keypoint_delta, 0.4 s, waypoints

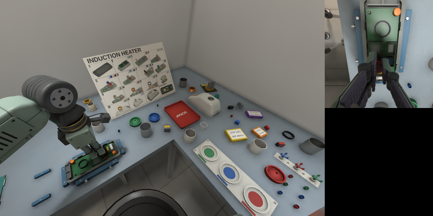R -230 399 208, 1 100 0, -56 0 83, 8. Base. Camera 466, 0 68 73, 100 0 0

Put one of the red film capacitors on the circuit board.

R502509500495501504500501496 B500500500
